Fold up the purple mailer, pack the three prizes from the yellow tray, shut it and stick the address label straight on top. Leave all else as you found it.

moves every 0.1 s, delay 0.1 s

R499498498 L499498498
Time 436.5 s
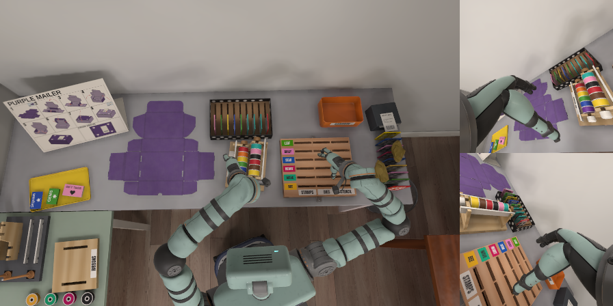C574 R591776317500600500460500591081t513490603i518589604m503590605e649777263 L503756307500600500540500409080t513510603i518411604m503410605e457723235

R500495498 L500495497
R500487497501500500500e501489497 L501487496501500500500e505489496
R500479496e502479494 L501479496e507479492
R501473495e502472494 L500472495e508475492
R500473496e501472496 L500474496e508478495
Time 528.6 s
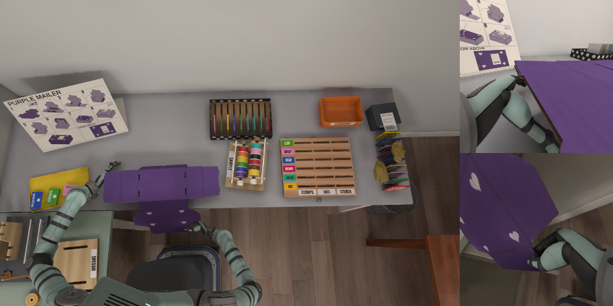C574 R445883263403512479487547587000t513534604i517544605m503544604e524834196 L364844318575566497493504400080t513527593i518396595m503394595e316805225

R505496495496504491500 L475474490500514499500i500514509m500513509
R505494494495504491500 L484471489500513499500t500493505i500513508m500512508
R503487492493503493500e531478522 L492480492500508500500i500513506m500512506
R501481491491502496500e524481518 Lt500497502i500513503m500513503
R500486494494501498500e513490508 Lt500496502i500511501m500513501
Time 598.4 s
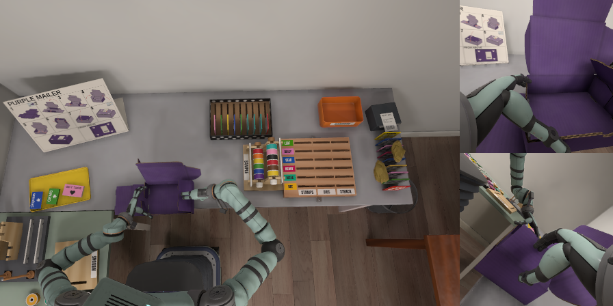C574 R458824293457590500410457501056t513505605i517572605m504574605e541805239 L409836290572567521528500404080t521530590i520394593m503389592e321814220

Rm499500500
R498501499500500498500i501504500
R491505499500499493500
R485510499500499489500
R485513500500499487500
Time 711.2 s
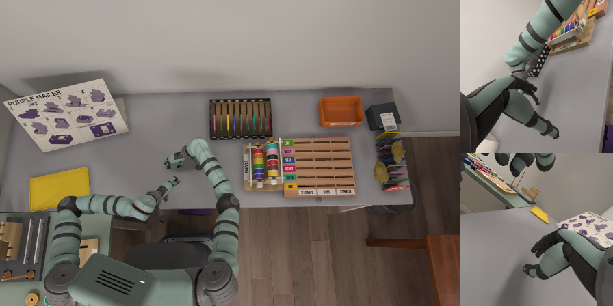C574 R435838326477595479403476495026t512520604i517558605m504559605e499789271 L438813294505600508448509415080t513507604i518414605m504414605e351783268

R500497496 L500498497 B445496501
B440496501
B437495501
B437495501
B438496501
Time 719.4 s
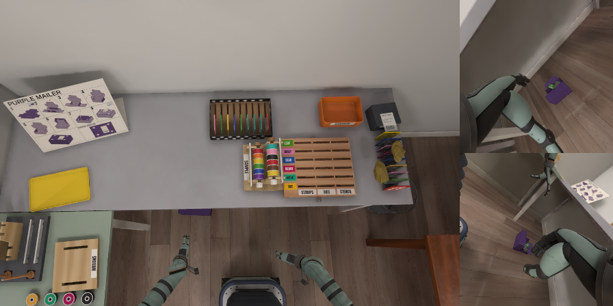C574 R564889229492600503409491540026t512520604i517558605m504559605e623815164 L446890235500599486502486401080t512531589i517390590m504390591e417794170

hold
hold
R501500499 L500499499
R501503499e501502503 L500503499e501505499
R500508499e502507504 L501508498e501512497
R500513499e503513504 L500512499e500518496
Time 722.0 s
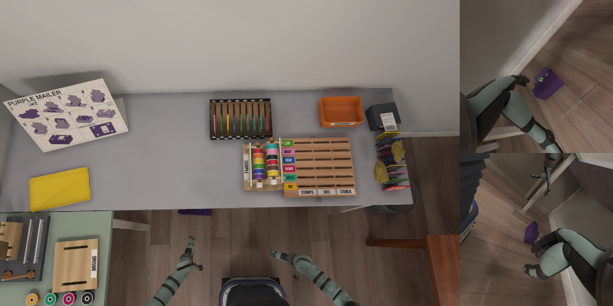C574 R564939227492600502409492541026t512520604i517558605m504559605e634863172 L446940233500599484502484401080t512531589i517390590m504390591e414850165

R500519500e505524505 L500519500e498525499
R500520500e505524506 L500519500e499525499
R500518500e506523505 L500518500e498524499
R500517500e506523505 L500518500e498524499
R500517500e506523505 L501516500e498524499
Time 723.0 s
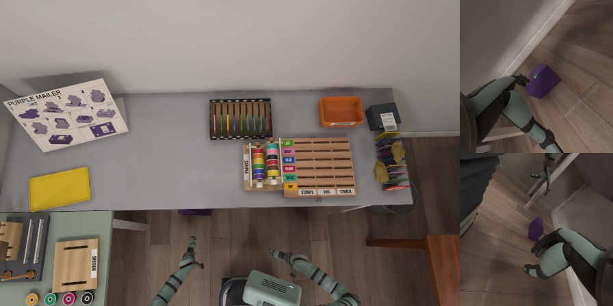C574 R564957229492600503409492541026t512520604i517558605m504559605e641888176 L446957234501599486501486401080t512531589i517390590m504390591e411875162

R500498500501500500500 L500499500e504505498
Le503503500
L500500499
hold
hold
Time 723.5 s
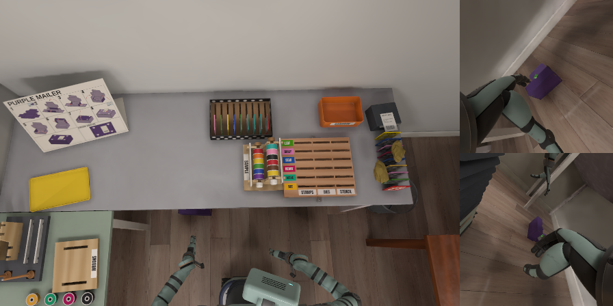C574 R564956229492600504409492541026t512520604i517558605m504559605e642888177 L446957235501599486502486401080t512531589i517390590m504390591e412876161

R499510493500498500500 L509519493496501501500t500495505i500506505m500506505
R498520488500497500500 L519538487492502501500t500490508i500512509m500511509
R497522487500497501500 L522543486491502500500t500489508i500513509m500512509
R497522486500496501500 L522543485491502500500t500491506i500513509m500513509
R498522486500496500500 L522543485490501500500i500512507m500513506
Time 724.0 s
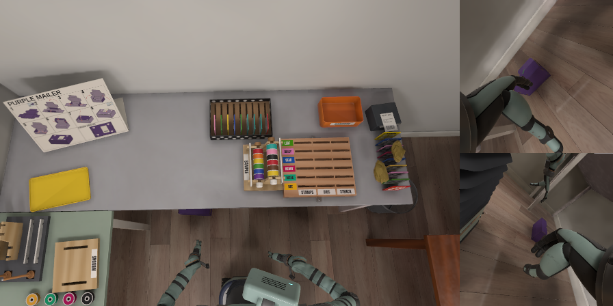C574 R563966223491600503407491536026t512520604i517558605m504559605e640889177 L455975229499596473499473404080t512521597i517403599m504402601e421886165

R498522487500496500500 L522543485490501500500t500497502i500512506m500513504
R498522487500496500500 L522543485491502501500t500496502i500514503m500513502
R498520488500496500500 L520539486491502501500t500494503i500511502m500510501
R498512492 L512523492t500492504i500510501m500511501
L504506497t500491504i500510500m500511500
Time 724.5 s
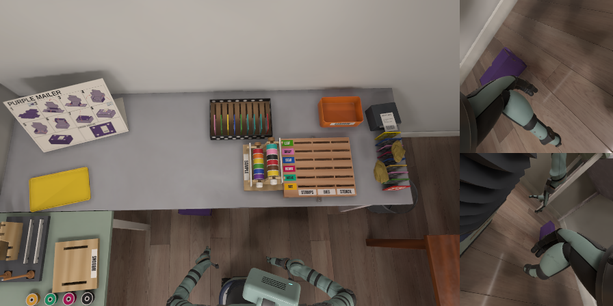C574 R562977217491600503405491530026t512520604i517558605m504559605e637891180 L465996221498591458497458409080t512513602i517421606m504420605e435897172

L500499499500500500500t500488503i500504500m500505500e499499505
Lt500489502i501503500m500505500
R500499499 Lt500491500i501502500
Lt500490500
Lt500494501i500505500m500503500
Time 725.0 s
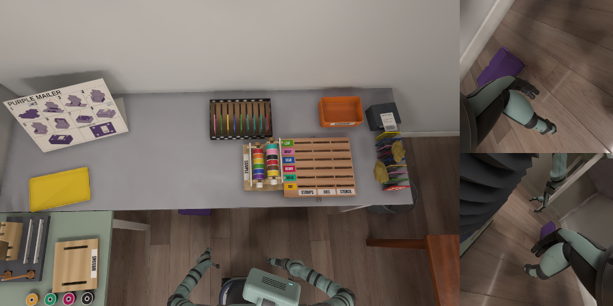C574 R562977217491600503405491530026t512520604i517558605m504559605e637891180 L465996221498591458497458409057t512498605i518428606m504428605e434896173

Lt501500500i500501500m500501500
L499499500t500498500
Lt500500499
hold
Lt500500499
Lt501488499i499509499m500504499
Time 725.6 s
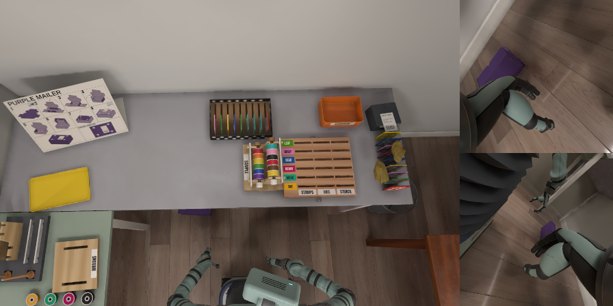C574 R562977217491600503405491530026t512520604i517558605m504559605e637891180 L465996221498591458497458409053t513495604i518429606m504429605e434896173

Lt500497500i500501500m499500500 B502501500
Lt500499500i500498500m500499500 B510502500
Lt500504500 B520505500
Lt500503500 B530507500
Lm500499500 B539510500
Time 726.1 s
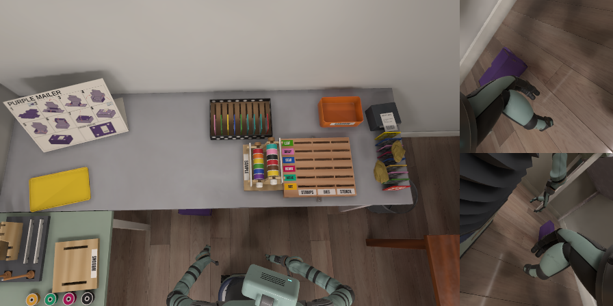C574 R560977225491600503405491530026t512520604i517558605m504559605e635891189 L463996229498591458497458409051t513492604i518429606m504429605e432896181

B548512501
B554513501
B559514501
B562515501
L500499499 B563516500
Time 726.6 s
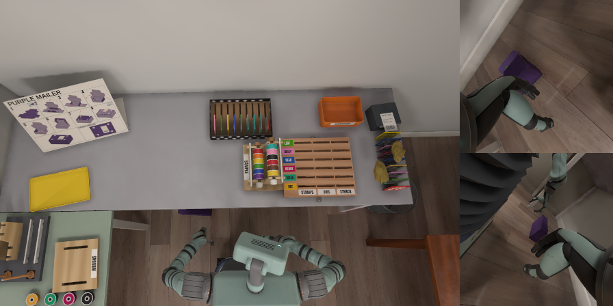C574 R550977259491600503405491529026t512520604i517558605m504559605e627891219 L454996263498591458497458409052t513493604i518428606m504428605e424896211

B563516500
B561515501
B556513501
B551512500
B544511500
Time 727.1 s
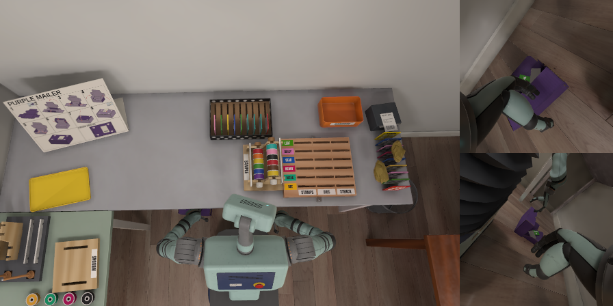C574 R543977288491600503405491529026t512520604i517558605m504559605e618891251 L447996292498591458497458409052t513493604i518428606m504428605e416896243

B535509501
B526507501
B516504500
hold
hold
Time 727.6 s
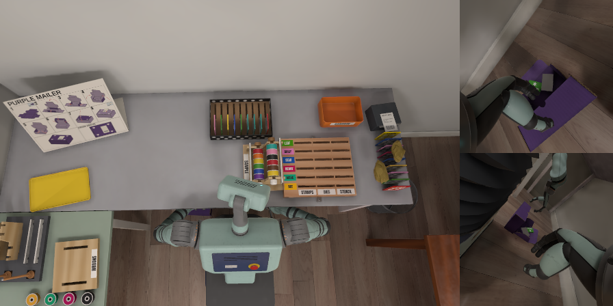C574 R539977301491600502405491529026t512520604i517558605m504559605e615891264 L443996304498591458497458409052t513493604i518428606m504428605e412896255

hold
hold
hold
hold
hold
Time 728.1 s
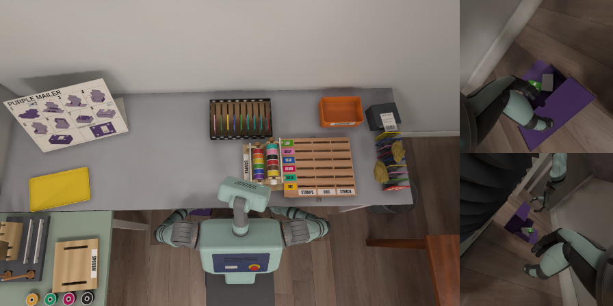C574 R540977300491600503405491529026t512520604i517558605m504559605e615891264 L443996304498591458497458409052t513493604i518428606m504428605e413896255

L502515501499500500500
L503532503498501499500
L503536502497501499500
L501533499495500500500
L500520494491500501500
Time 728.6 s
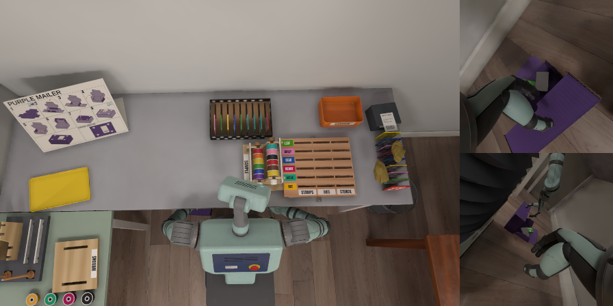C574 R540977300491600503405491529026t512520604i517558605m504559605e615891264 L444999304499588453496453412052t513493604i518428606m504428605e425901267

L499507489487500502500t500497500i500502500m500503500
L499501487486500501500t500495500m500501500
L499499488486500501500t500488499i500507499m500504499
L499499488488500501500t500497500i500503500m500504500
L500498489491500500500t500492500i500505500m500504500
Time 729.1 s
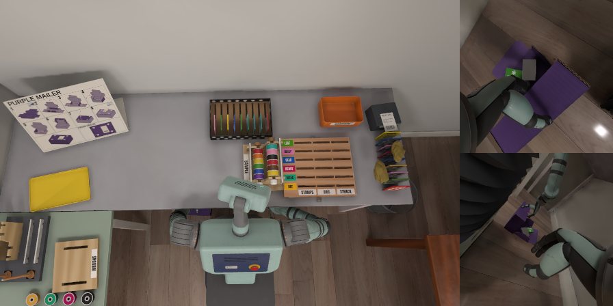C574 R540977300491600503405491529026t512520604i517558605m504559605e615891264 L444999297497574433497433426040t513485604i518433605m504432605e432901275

L500497494495500500500t500503500i500501500
hold
Lt500504500i500499500
hold
Lm500499500
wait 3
L500497499
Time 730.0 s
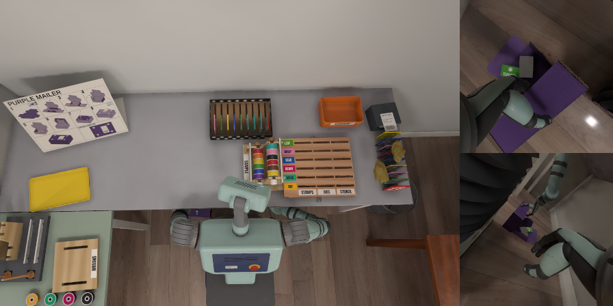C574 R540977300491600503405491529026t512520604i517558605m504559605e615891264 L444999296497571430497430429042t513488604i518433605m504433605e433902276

hold
hold
hold
Lt500495500m500505500
hold
Lt500495500
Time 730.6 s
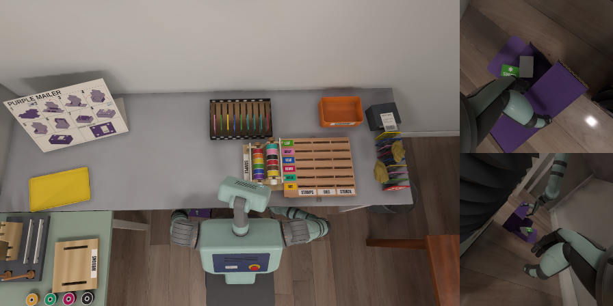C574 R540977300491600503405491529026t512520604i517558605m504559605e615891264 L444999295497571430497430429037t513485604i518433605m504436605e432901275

Lt500496500m500505500
Lt500496500m500504500
Lm500505500
Lt500496500m500505500
Lm500504500
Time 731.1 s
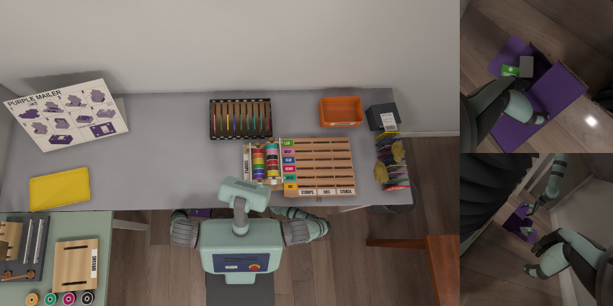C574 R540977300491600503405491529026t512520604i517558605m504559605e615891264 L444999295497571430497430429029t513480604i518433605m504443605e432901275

Lt500496500m500505500
Lt500496500m500505500
hold
Lt500497500m500499500
Lt499497500
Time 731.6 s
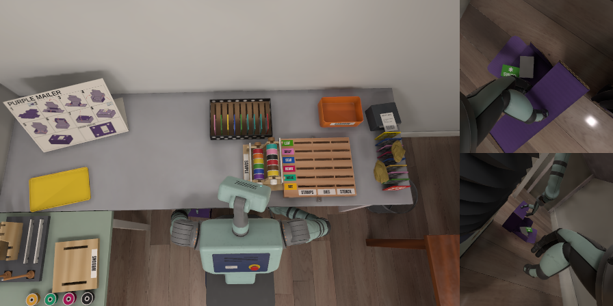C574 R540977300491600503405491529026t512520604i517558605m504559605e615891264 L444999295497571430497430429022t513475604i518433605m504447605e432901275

Lt499496500
hold
Lt500496500
Lt500496500
Lt500496500
Lt500496500
Lt501495498i500504499m500502499
Lt502482492i499513498m500507497
Lt504472484i499521495m500511495
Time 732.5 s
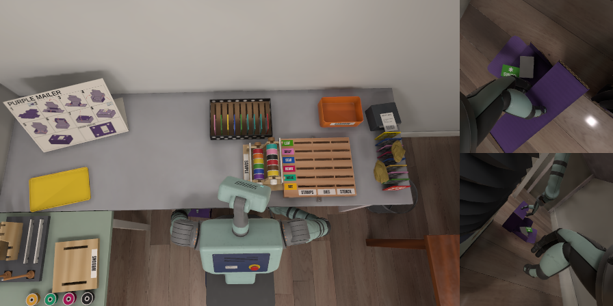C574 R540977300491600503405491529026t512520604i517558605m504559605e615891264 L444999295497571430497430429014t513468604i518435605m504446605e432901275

Lt504470482i499520495m500511496
L501499500500500500500t504470482m500509497
Lt505469481i500511497
Li500509498
L500499499
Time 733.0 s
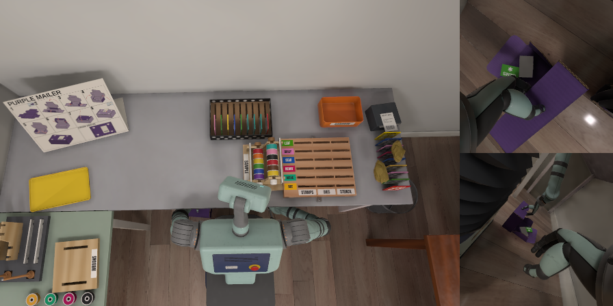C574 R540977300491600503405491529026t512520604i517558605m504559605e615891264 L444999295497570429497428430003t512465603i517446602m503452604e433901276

hold
hold
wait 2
L500498500
hold
L500498499t504469482i500510498m501510496
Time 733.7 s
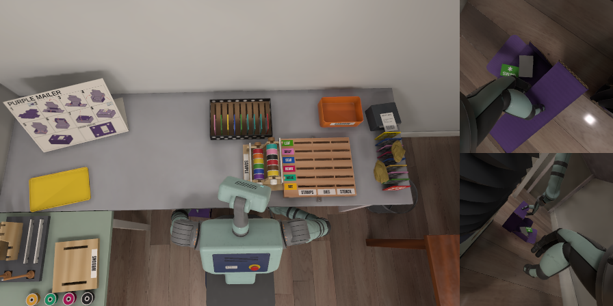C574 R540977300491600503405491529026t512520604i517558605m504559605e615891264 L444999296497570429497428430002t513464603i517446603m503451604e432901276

L500497499
hold
L500497500t505469481i500511497m500512494
L500497500
L500497500
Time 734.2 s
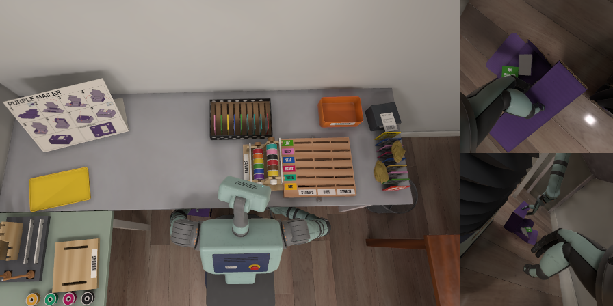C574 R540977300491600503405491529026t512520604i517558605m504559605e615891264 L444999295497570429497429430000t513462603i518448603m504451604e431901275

hold
hold
L500498499504500500500i499508498m500514493
L500498499507500500500
L500498499507500500500
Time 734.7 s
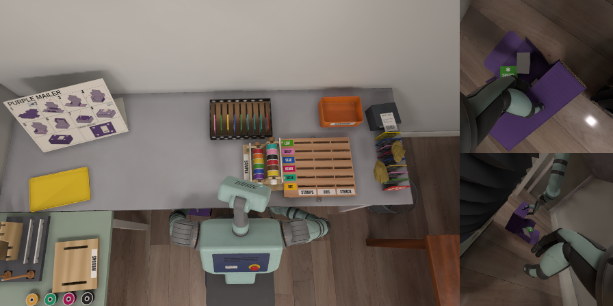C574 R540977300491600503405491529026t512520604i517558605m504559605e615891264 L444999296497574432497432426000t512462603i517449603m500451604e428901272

L500498499507500500500
L500498498508500500500
L499498499508500500500
L500498499507500499500
L500498498507500499500
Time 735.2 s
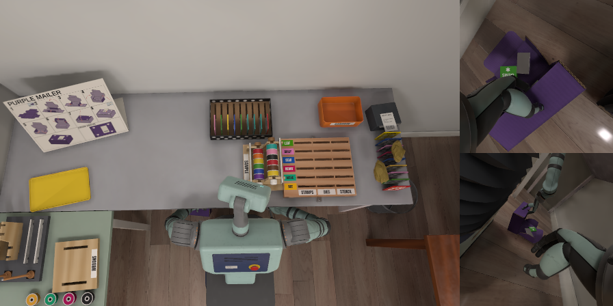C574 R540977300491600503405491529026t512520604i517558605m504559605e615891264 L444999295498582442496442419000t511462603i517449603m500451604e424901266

L500497499508500500500t505469481m504515493e494499492
L500497499507500500500
L500498499505500500500
hold
hold
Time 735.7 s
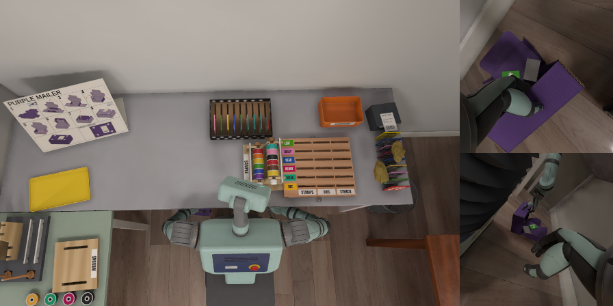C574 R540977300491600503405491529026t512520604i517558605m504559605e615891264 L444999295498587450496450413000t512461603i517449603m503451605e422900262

L500498499503500500500
L500498499506500500500i500509497m501516491
L500498499508500500500
L500498499508500500500
L500498499508500500500
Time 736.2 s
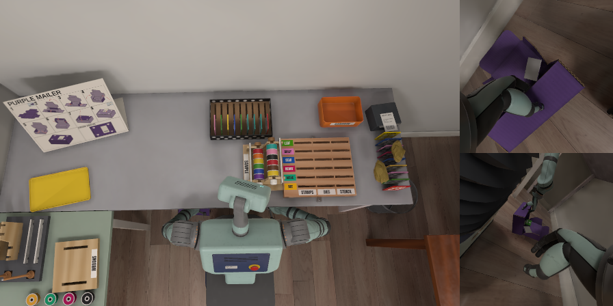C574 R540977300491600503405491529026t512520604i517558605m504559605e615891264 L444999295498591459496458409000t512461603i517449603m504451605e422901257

L500498499508500500500
L500497499508500500500
L500497499508500499500
L500498499508500499500
L500498499508500500500
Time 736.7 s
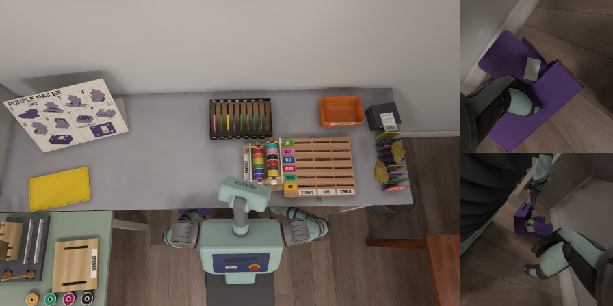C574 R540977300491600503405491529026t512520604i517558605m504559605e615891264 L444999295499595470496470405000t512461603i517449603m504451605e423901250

hold
hold
hold
Li500508498
B495500500
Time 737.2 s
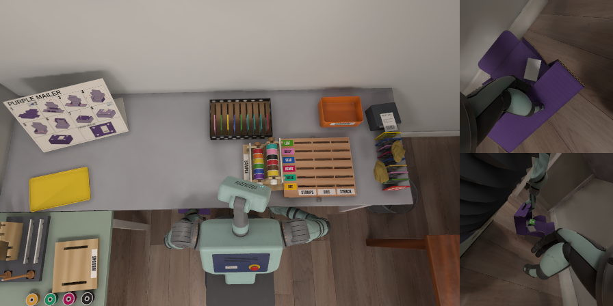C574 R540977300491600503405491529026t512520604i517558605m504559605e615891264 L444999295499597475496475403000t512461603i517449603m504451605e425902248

B487500500
L500497499502500500500 B478500500
B469500500
L500497500 B461500500
Lm500517490 B454500501
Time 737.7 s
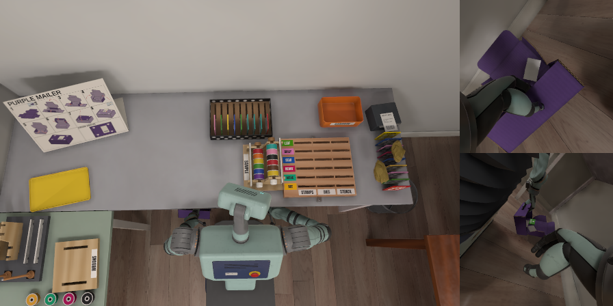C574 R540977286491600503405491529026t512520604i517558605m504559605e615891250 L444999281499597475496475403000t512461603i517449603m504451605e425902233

B448500501
B442500500
B437500500
B434500501
B433500501
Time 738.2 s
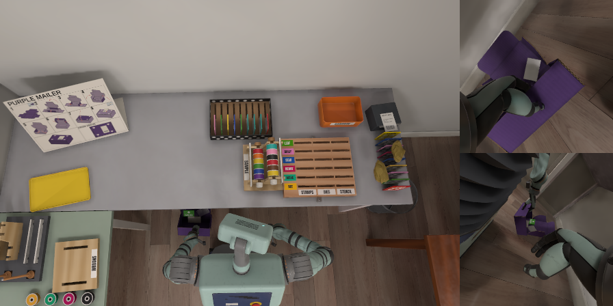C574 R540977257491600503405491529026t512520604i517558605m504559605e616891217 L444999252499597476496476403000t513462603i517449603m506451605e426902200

B433500500
B433500500
B435500501
B438500501
B442500500
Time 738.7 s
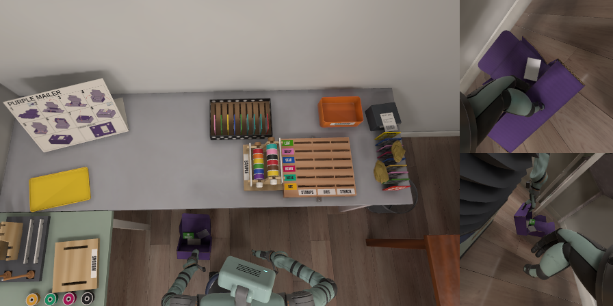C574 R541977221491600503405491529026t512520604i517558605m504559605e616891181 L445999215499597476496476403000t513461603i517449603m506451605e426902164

B447500500
B454500501
B462500501
B470500500
B479500500
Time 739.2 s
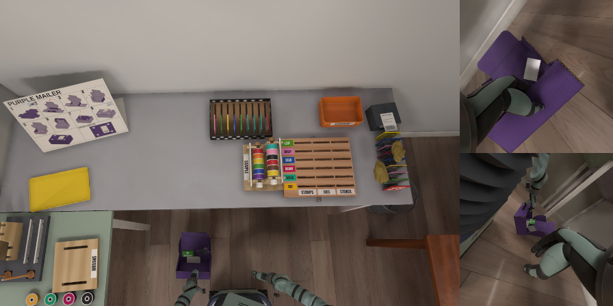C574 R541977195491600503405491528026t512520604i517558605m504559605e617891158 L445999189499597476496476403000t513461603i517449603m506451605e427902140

B487500500
Li500507498m499518489
hold
hold
hold
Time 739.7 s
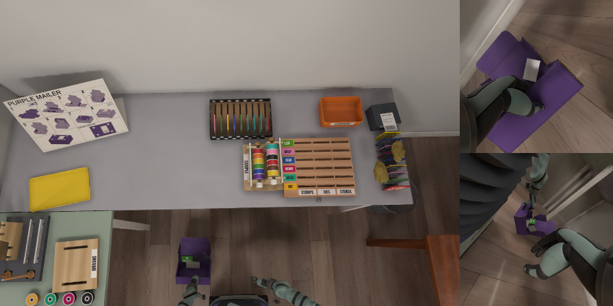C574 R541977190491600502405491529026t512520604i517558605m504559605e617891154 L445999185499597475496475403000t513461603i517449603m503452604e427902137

Lt503470481m502516490
hold
hold
R500497500 L500496501
R500490502501500500500e499492502 L500490503e501493502
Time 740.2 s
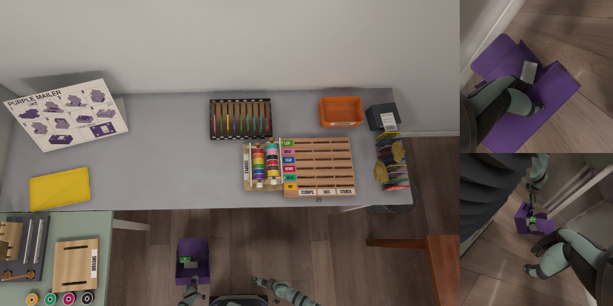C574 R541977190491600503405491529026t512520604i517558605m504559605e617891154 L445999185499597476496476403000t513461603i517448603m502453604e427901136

R500482503e497481504 L500482504502500500500e505483504
R499475501501500500500e496472505 L499474503e506475504
R499471499e497470504 L500470501e504473501
R500473499e498471505 L500472500e505474501
R500478499e496472507 L500477499e508476504
